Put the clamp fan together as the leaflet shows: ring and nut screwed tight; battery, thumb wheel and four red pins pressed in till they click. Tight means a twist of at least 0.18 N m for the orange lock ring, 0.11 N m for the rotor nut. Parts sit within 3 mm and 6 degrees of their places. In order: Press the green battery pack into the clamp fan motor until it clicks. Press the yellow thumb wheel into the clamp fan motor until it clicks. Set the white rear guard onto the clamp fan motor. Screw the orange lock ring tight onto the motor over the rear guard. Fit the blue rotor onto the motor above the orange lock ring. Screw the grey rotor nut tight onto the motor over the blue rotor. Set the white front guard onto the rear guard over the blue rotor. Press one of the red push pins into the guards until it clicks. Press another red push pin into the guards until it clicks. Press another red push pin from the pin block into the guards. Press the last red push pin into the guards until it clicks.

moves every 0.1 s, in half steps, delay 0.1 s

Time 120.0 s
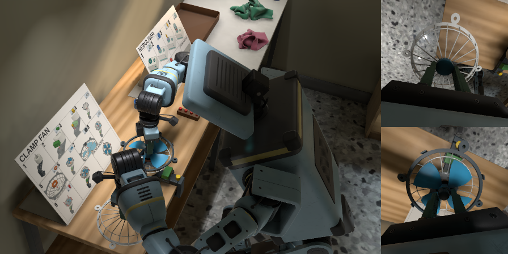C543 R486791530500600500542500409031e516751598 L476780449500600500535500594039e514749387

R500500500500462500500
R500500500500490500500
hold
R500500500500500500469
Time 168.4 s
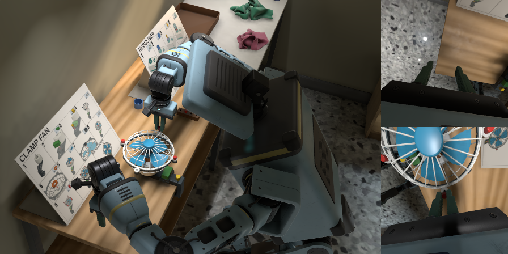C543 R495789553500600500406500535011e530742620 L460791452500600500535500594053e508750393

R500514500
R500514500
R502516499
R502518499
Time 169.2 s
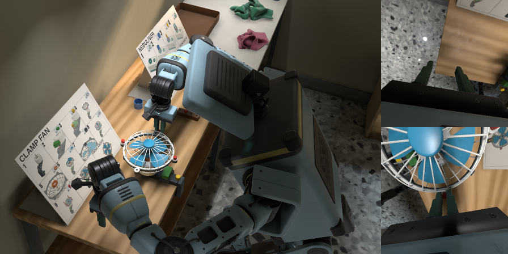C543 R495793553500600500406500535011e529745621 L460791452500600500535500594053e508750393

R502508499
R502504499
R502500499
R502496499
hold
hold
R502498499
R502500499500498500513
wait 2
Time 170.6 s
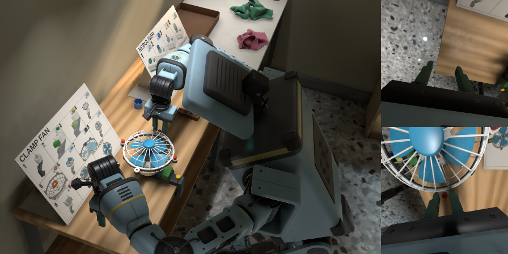C543 R495791553500600500406500534024e530744621 L460791452500600500535500594053e508750393

R513468532
R526490563500504500500e549496555
R537514585e566510571
R541528594500504500500e577520574
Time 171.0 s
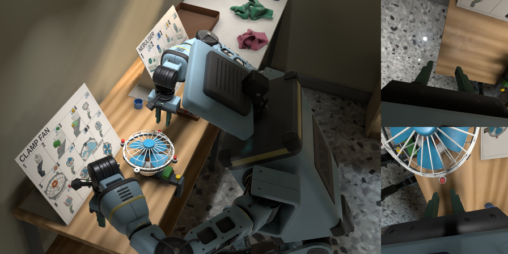C543 R500788565500600500407500536027e538743630 L460791452500600500535500594053e508750393

R542534596e582524568
R542536596501504498500e588524562
R542532596
R542532596502502499500
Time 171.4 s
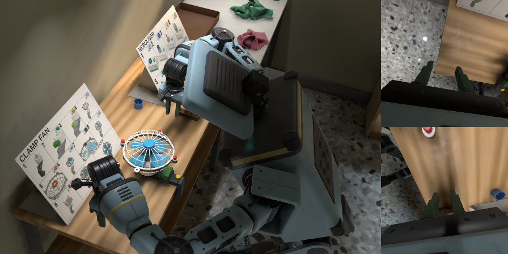C543 R509796586500600500408500539027e558749644 L460791452500600500535500594053e508750393

R542534596502504499500
R541534594
R540534590500502500500
R536534583500504500500
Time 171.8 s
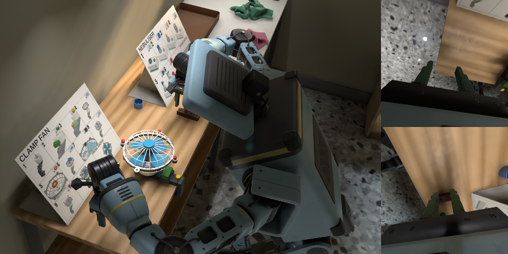C543 R518803606500600500409500541027e579754652 L460791452500600500535500594053e508750393

R525534559
R514530534
R506518513
hold
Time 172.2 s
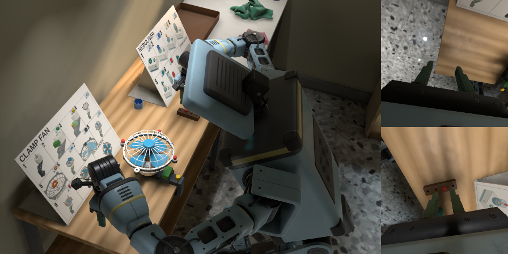C543 R522809615500600500409500542027e588756653 L460791452500600500535500594053e508750393

hold
hold
R500514500
R502528499
R502534499500498500500
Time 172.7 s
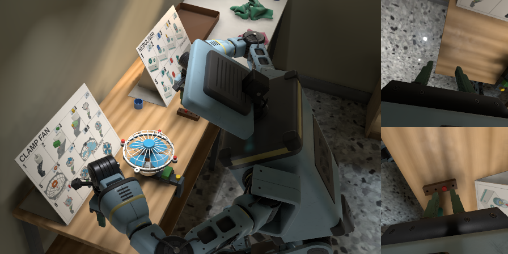C543 R522811615500600500409500542027e588756653 L460791452500600500535500594053e508750393

R502534499
R500530500
R500524500
R500514500
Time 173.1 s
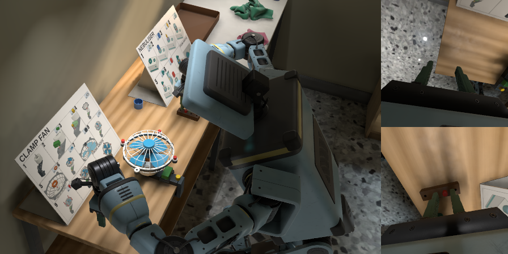C543 R522818615500600500409500541027e588758653 L460791452500600500535500594053e508750393

hold
hold
R500500500500500500473
hold
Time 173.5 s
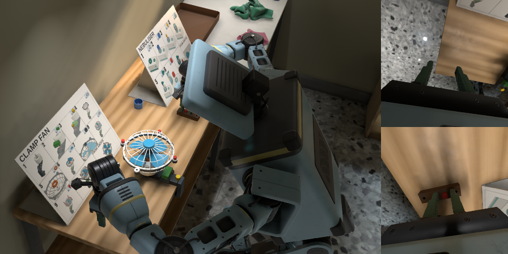C543 R522819615500600500409500541027e588758653 L460791452500600500535500594053e508750393

hold
hold
hold
hold
R500482500
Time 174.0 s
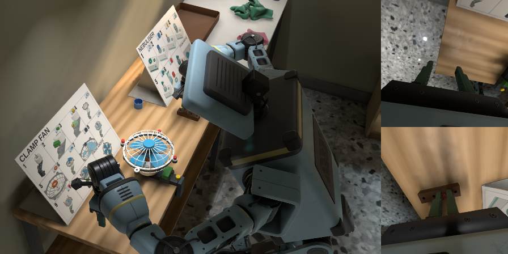C543 R522819615500600500409500541011e588758653 L460791452500600500535500594053e508750393

R499466498
R495454489
R488448472e470480498
R476446444e444480493
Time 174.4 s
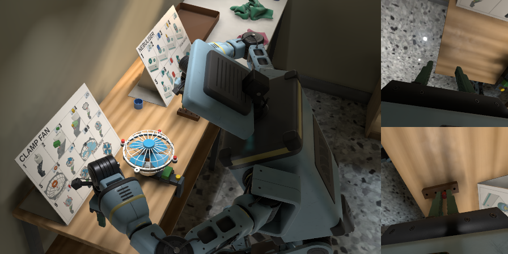C543 R521810612500600500409500541011e586755653 L460791452500600500535500594053e508750393

R466448422500498500500e417482484
R462454409e402478476
R461456405500498500500
R461456405
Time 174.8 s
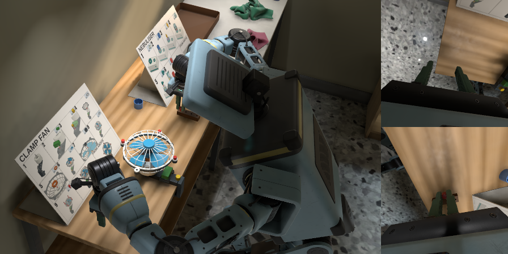C543 R514800593500600501408500540011e566751648 L460791452500600500535500594053e508749393

R460456403498498501500
R461458405
R461456405498498501500e412466440 Le498500501
R461456405e419464434
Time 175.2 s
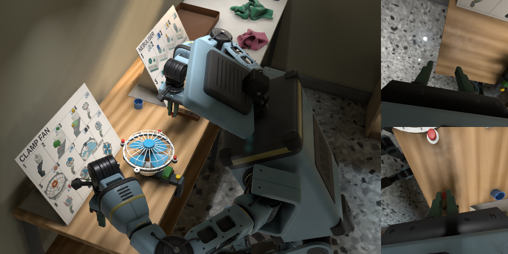C543 R505790573500600500408500539011e545745636 L460791452500600500535500594053e508749393

R461456405e423468426
R460456403500498500500e431466424
R460460403
R460468401499498502500
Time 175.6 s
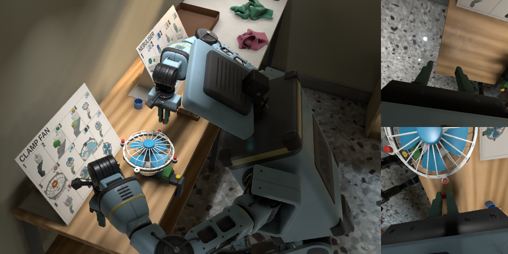C543 R496780552501600501407500538011e530738619 L460790452500600500535500594053e508749393

R459478399
R459484399498498501500e454480405
R459492397
R459502397501498502500
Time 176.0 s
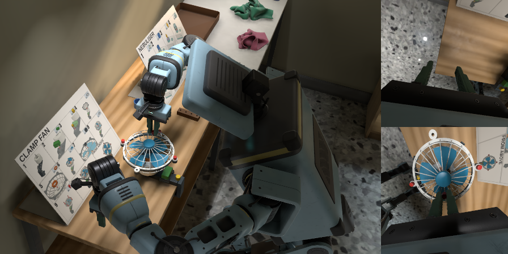C543 R487777530501600500407501537011e519734598 L460791452500600500535500594053e508750393

R459510397501498502500
R460522403
R463532415498498501500e483516411
R476540444e490516443
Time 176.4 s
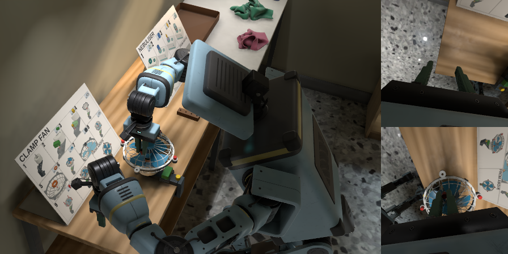C543 R479780509501600500407501535011e514737576 L460791452500600500535500594053e508749393

R489540474499498502500
R496526493
hold
hold
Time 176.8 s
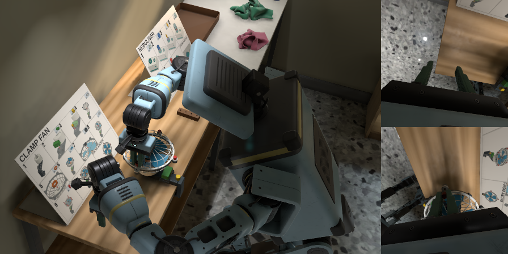C543 R477786506500600500406500535011e513739573 L460791452500600500535500594053e508749393

hold
R498512501
R498524501
R498524501
R498518501
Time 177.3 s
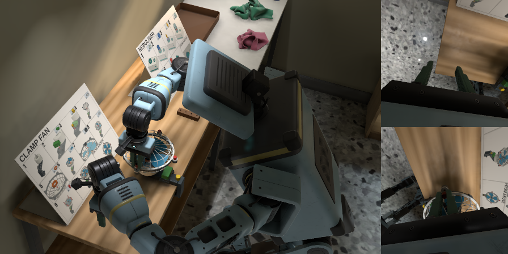C543 R477789506500600500406500535011e513741573 L460791452500600500535500594053e508749393

R500516500
R500520500
R500524500
R500524500
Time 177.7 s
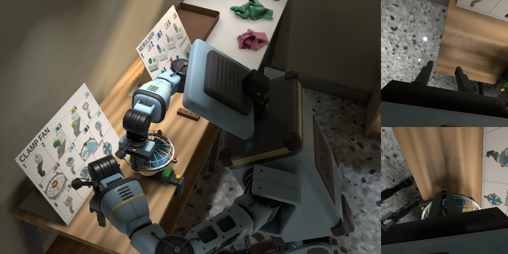C543 R477792506499600500406500535011e512743573 L460791452500600500535500594053e508749393

R500522500
hold
R500510500
R500506500
R500502500
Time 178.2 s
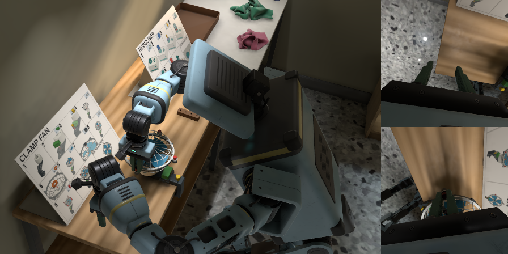C543 R477793506500600500406500535011e512743573 L460791452500600500535500594053e508749393

R500498500
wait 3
R500500500500500500513
hold
hold
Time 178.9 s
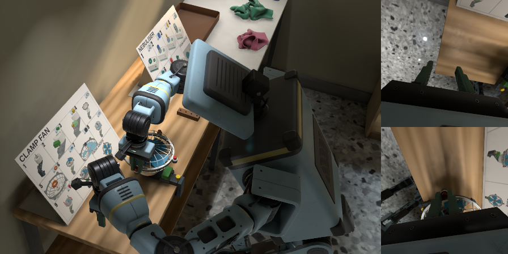C543 R477793506500600500406500535024e512743573 L460791452500600500535500594053e508749393

hold
R500496500
R500480500
R502462506500500500540
R513452525500500500540e507468525
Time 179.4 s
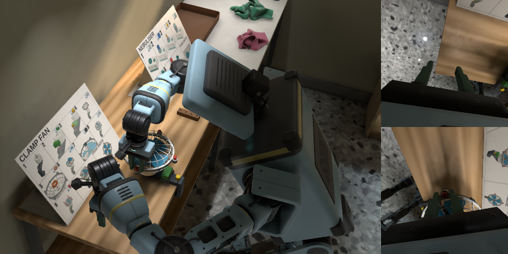C543 R477790506500600500406500535027e513741573 L460791452500600500535500594053e508749393

R526454547500500500540e510468549
R536462569500500500540e515476575
R542472582500500500540e521482590
R545476587499500498533
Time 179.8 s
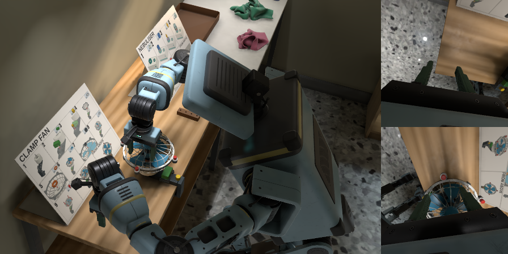C543 R483781517499600500406499535084e516735589 L460791452500600500535500594053e508749393

R548478588
R548478588502500499500
R548478588
R547478586e548490582
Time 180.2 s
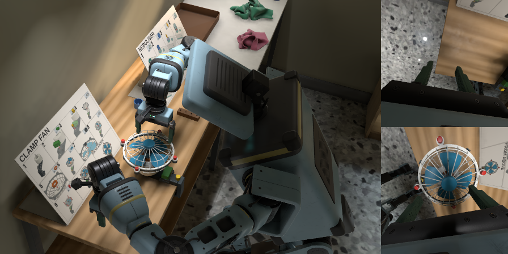C543 R494776536499600500406499535110e523735608 L460791452500600500535500594053e508749393

R545478587
R546478589
R548480588
R544482583
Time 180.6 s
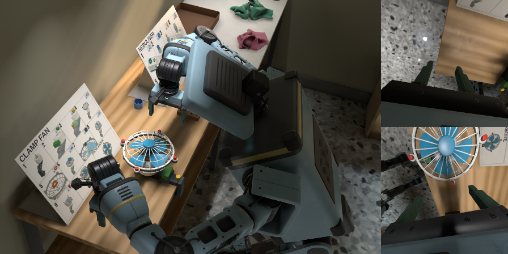C543 R504771555499600500406499535110e536734625 L460791452500600500535500594053e508749393

R540486574
R527498553e544504539
R517510531
R508510512
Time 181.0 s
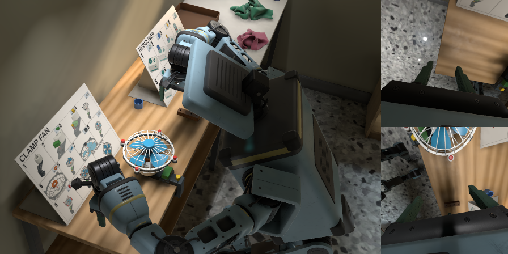C543 R511770568499600500406499534110e546736634 L460791452500600500535500594053e508749393

hold
hold
hold
hold
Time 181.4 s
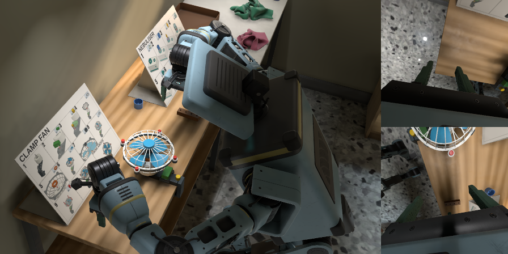C543 R512771569500600500406500534110e546736635 L460791452500600500535500594053e508749393

hold
hold
hold
hold
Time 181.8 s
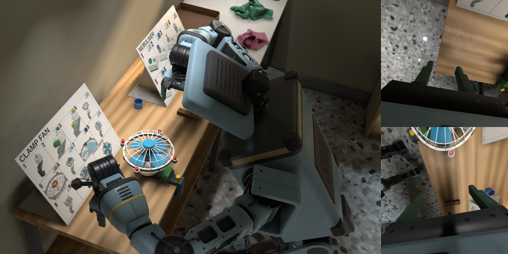C543 R512771569500600500406500534110e546736635 L460791452500600500535500594053e508749393

hold
hold
hold
hold
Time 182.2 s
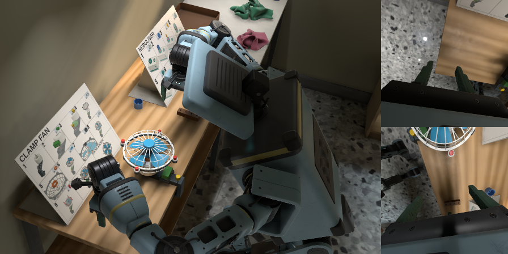C543 R512771569500600500406500534110e546736635 L460791452500600500535500594053e508749393

done
